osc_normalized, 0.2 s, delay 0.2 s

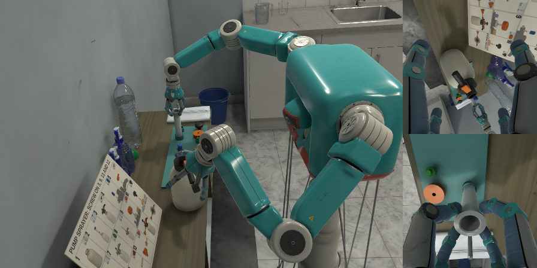R 540 -471 154, 1 0 -100, 64 -77 1, 35, tips 0 -23 124, 26 0 123, 0 25 124, -26 0 123. L 478 176 288, 39 -44 -81, 82 57 8, 126, tips 0 72 123, 72 0 124, 0 -73 124, -73 0 123. Base. Camera 431 1061 981, 0 -85 -53, -100 5 -8

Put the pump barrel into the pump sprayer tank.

[0.000, 0.000, 0.000, 0.000, 0.000, 0.000, 0.82, 0.000, 0.004, -0.002, 0.022, 0.000, -0.003, 0.000, -0.010, -0.008, -0.014, 0.000, 0.000, 0.000, 0.000, 0.000, 0.000, 0.000, 0.000, -1.00, 0.000, 0.000, 0.000, 0.000, 0.000, 0.000, 0.000, 0.000, 0.000, 0.000, 0.000, 0.000, 0.000, 0.000, 0.000]
